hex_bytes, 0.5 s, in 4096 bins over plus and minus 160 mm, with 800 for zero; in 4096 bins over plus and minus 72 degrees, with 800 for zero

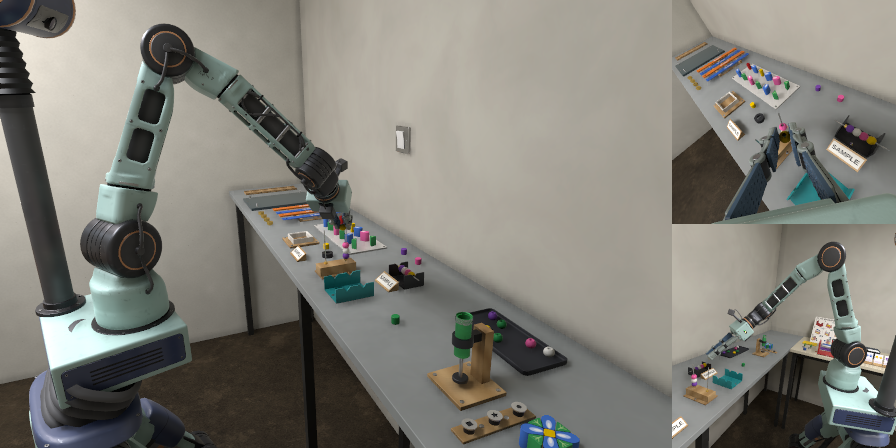R 7 349 1143, 20 66 73, 97 -1 -25, 19. Base. Camera 516, -1 30 96, 100 3 0

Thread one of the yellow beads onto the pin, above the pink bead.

8087BD82780D8087F4E60800800800
